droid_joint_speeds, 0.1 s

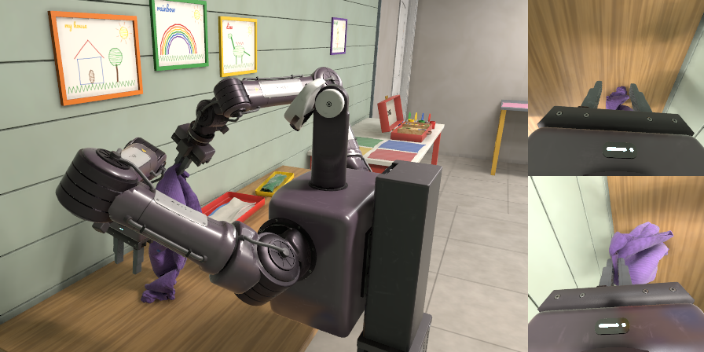R joints 151 23 -112 104 -73 18 80, 525 -68 1143, 61 0 -79, -79 0 -61, 8. L joints 134 37 -119 109 -74 23 69, 490 164 971, 17 -1 -98, 98 0 17, 50. Torso joints 611. Base. Camera -260 780 1486, 49 -82 -31, -86 -52 0

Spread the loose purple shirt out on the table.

[0.30, 0.14, 0.07, 0.18, 0.00, -0.24, 0.08, 0.93, -0.01, -0.01, 0.00, -0.01, 0.01, 0.00, 0.00, 0.54, 0.002, 0.000, 0.000, 0.00]
